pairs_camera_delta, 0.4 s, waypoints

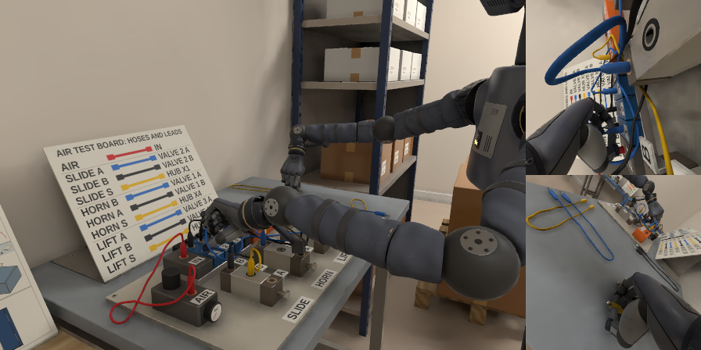R 121 63 1389, 0 97 25, -27 24 -93, 0, tips 17 36 105, 19 56 108, 7 44 66, -10 41 58, -21 40 53. L -129 144 808, -81 59 8, 16 35 -92, 0, tips 14 -37 105, 18 -57 109, 7 -45 63, -10 -43 56, -22 -42 50. Base. Camera 1251, 0 -97 -25

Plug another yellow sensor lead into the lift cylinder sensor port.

R: position x=-2 y=+2 z=+1 rotation rx=+0.2 ry=+0.3 rz=+0.2 grip=+1 thumb thumb_x=+3 thumb_y=+19 thumb_z=-11 index index_x=+4 index_y=-19 index_z=-13 middle middle_x=+0 middle_y=+1 middle_z=-3 ring ring_x=+0 ring_y=+0 ring_z=+0 little little_x=+0 little_y=+1 little_z=-1 | L: rotation rx=-0.7 ry=+0.1 rz=-0.7 thumb thumb_x=+6 thumb_y=-20 thumb_z=-12 index index_x=+5 index_y=+21 index_z=-16 middle middle_x=+0 middle_y=+0 middle_z=+0 ring ring_x=+0 ring_y=+0 ring_z=+0 little little_x=+1 little_y=+1 little_z=+1 | base forward=+0 left=+0 turn_left=+0.1
